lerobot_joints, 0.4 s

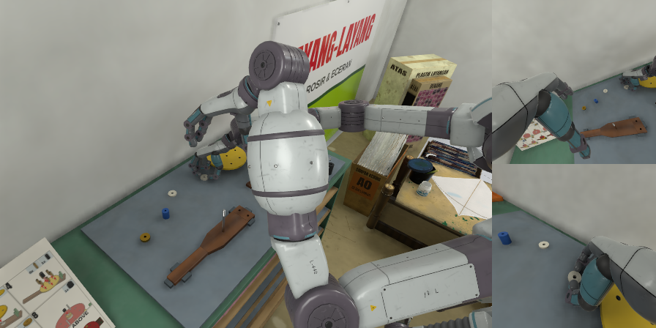R joints 96 23 -76 61 65 -44 41, 973 -15 837, -4 37 -93, 100 10 0, 12, tips 25 35 134, 26 79 136, 8 55 83. L joints 94 36 -24 105 47 -115 31, 759 266 1247, 0 0 -100, -100 0 0, 119, tips 21 14 152, 30 -130 154, 6 -130 154. Torso joints 441. Base. Camera 499 808 1677, 27 -73 -63, -92 -39 7
{"right_j1.pos": 95.7, "right_j2.pos": 22.8, "right_j3.pos": -76.1, "right_j4.pos": 61.5, "right_j5.pos": 65.0, "right_j6.pos": -43.6, "right_j7.pos": 41.4, "right_grip.pos": 10, "right_thumb_x.pos": 24.7, "right_thumb_y.pos": 34.5, "right_thumb_z.pos": 133.5, "right_index_x.pos": 26.3, "right_index_y.pos": 78.6, "right_index_z.pos": 135.6, "right_middle_x.pos": 8.4, "right_middle_y.pos": 54.7, "right_middle_z.pos": 83.4, "left_j1.pos": 94.1, "left_j2.pos": 35.5, "left_j3.pos": -24.1, "left_j4.pos": 104.7, "left_j5.pos": 47.3, "left_j6.pos": -115.0, "left_j7.pos": 31.3, "left_grip.pos": 100, "left_thumb_x.pos": 21.3, "left_thumb_y.pos": 13.6, "left_thumb_z.pos": 151.9, "left_index_x.pos": 29.9, "left_index_y.pos": -129.6, "left_index_z.pos": 153.6, "left_middle_x.pos": 5.8, "left_middle_y.pos": -130.1, "left_middle_z.pos": 154.5, "t1.pos": 440.8, "forward.pos": 0.0, "left.pos": 0.0, "turn_left.pos": 0.0}

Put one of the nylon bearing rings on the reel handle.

{"right_j1.pos": 100.0, "right_j2.pos": 24.7, "right_j3.pos": -75.4, "right_j4.pos": 68.1, "right_j5.pos": 64.7, "right_j6.pos": -49.7, "right_j7.pos": 46.0, "right_grip.pos": 0, "right_thumb_x.pos": 24.5, "right_thumb_y.pos": 36.6, "right_thumb_z.pos": 132.3, "right_index_x.pos": 26.4, "right_index_y.pos": 74.8, "right_index_z.pos": 134.7, "right_middle_x.pos": 8.5, "right_middle_y.pos": 54.6, "right_middle_z.pos": 83.5, "left_j1.pos": 94.2, "left_j2.pos": 35.5, "left_j3.pos": -24.1, "left_j4.pos": 104.7, "left_j5.pos": 47.3, "left_j6.pos": -115.0, "left_j7.pos": 31.3, "left_grip.pos": 100, "left_thumb_x.pos": 21.3, "left_thumb_y.pos": 13.5, "left_thumb_z.pos": 151.9, "left_index_x.pos": 30.0, "left_index_y.pos": -129.6, "left_index_z.pos": 153.6, "left_middle_x.pos": 5.8, "left_middle_y.pos": -130.1, "left_middle_z.pos": 154.5, "t1.pos": 440.7, "forward.pos": -0.1, "left.pos": 0.0, "turn_left.pos": 0.0}
